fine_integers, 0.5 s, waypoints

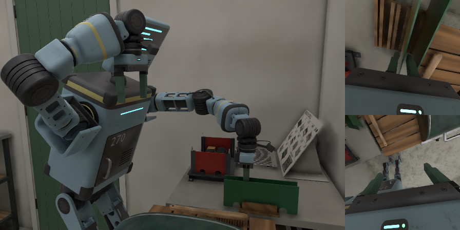R 325 -267 442, 0 0 -100, 0 -100 0, 110. L 612 40 96, 0 0 -100, 14 -99 0, 22. Base. Camera 772 -968 532, -41 90 -18, 91 41 -2
32513,-26659,44210,-31405,12,-61,11000,61181,4026,9574,31327,2186,20,2186,0,0,0

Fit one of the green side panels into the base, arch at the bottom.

32520,-26638,44162,-31409,8,-50,11000,61140,4033,7483,31327,2174,27,2187,0,-4,-1
